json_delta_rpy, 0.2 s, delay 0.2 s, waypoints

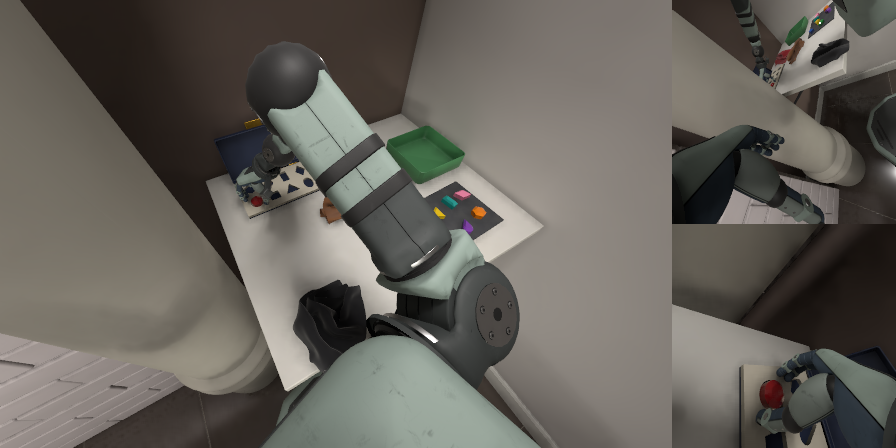R 581 -230 24, 0 1 -100, 89 46 0, 47, tips 12 10 105, 20 68 105, 5 72 104, -9 34 55. L 270 329 164, 1 0 -100, -58 82 -1, 81, tips 13 10 103, 18 -89 104, 3 -90 105, -11 -90 102. Base. Head -46 54. Camera 104 -51 550, 41 -42 -81, -72 -70 0

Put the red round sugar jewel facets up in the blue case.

{"right": {"position": {"x": 0.5, "y": -0.5, "z": 1.0}, "grip": 0.55, "thumb": {"thumb_x": 0.1, "thumb_y": 0.4, "thumb_z": 0.0}, "index": {"index_x": 0.0, "index_y": 0.2, "index_z": 0.0}, "middle": {"middle_x": 0.0, "middle_y": -4.3, "middle_z": 0.9}, "ring": {"ring_x": 0.0, "ring_y": 0.0, "ring_z": 0.1}}, "left": {"position": {"x": -0.8, "y": -0.5, "z": 0.4}, "rotation": {"roll": -0.1, "pitch": 0.0, "yaw": 0.9}}, "base": {"forward": 0.2, "left": 0.1, "turn_left": 0.0}, "head": {"pan": 0.3, "tilt": 0.1}}
